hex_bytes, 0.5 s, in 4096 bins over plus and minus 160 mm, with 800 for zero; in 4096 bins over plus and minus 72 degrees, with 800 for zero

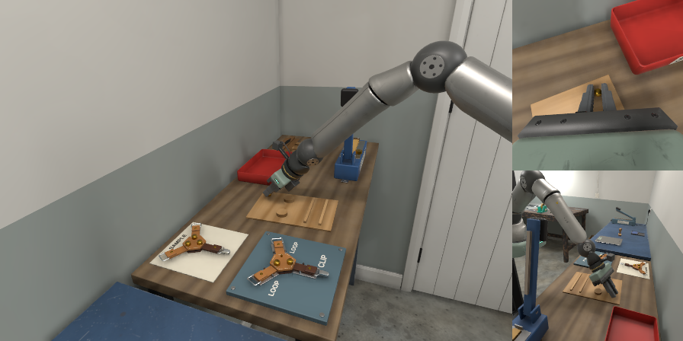R 20 489 908, -53 75 40, 61 0 79, 13. Base. Camera 516, -2 41 91, 100 5 0

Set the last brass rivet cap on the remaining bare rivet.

77D5675547B2804847FFF800800800
